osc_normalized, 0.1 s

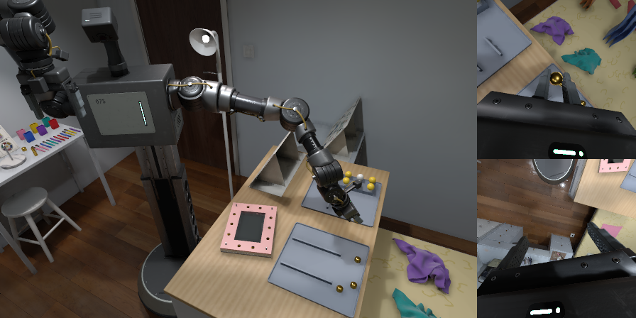R 384 -51 742, 0 0 -100, 0 100 0, 110. L 308 865 205, -8 61 -79, 99 15 2, 22. Base. Camera 1128 472 1100, -81 -5 -59, -1 100 -6

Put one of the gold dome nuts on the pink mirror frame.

[-0.002, 0.002, -0.003, 0.000, 0.000, 0.000, -1.00, -0.058, -0.130, -0.032, -0.025, -0.004, 0.106, 0.77, 0.000, 0.000, 0.000]
